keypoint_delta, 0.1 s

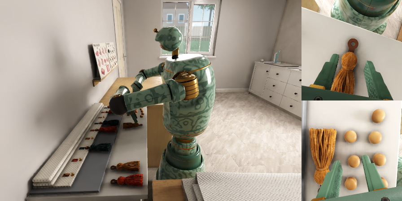R -128 518 1145, -10 94 33, 96 0 29, 34. L -110 509 921, 34 94 4, 13 0 -99, 43. Base. Camera 1350, 0 37 93, 100 1 0

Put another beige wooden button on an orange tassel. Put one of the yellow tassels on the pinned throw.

R499500500501500500501500500 L500502500501501500501501500 B500500500
